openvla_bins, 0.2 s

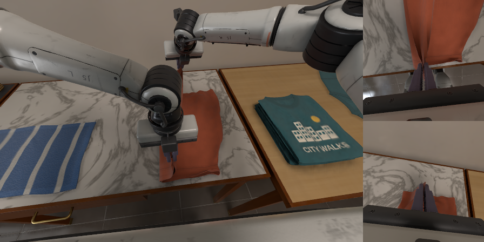R -5 -249 620, -9 -2 100, 99 -11 9, 4. L -31 110 428, 0 62 78, 99 -11 8, 6. Base. Head -5 52. Camera 684, 0 -62 -79

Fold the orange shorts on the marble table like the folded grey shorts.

153 131 137 128 129 129 6 145 129 132 128 128 129 12 128 128 128 128 128
